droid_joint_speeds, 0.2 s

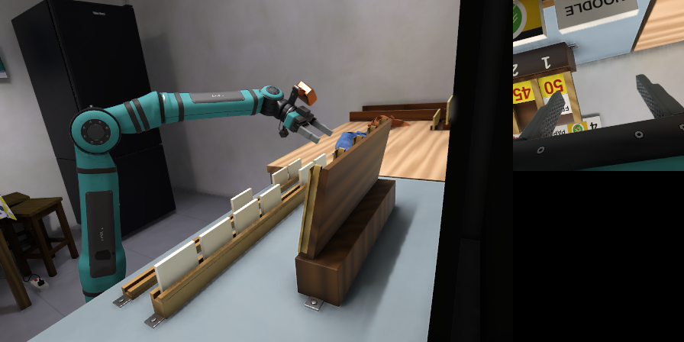R joints -67 5 90 -56 64 77, 503 614 170, 84 8 -53, -10 100 0, 96. Camera 980 -239 373, -65 70 -30, 76 65 -11

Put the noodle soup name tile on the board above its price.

[-0.09, 0.02, 0.14, -0.08, -0.01, 0.21, 0.12]
